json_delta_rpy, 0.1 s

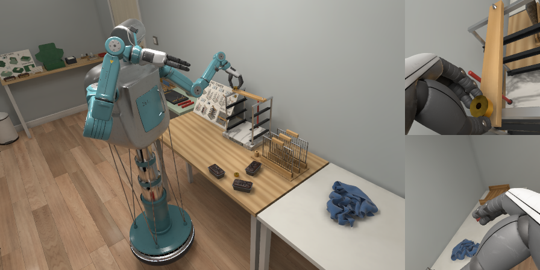R 419 -195 1549, 35 80 -49, 92 -39 1, 96, tips 15 -12 123, 21 106 124, 4 106 125. L 377 612 1128, 1 0 -100, -99 -15 -1, 24, tips 15 -29 124, 24 -69 125, 6 -66 124. Base. Camera 952 -1103 1871, -38 76 -52, 91 40 -8

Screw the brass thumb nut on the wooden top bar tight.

{"left": {"position": {"x": 0.6, "y": -0.3, "z": 0.8}, "rotation": {"roll": -0.4, "pitch": 0.2, "yaw": 11.9}, "grip": 0.28, "middle": {"middle_x": 0.0, "middle_y": 1.3, "middle_z": -0.1}}}
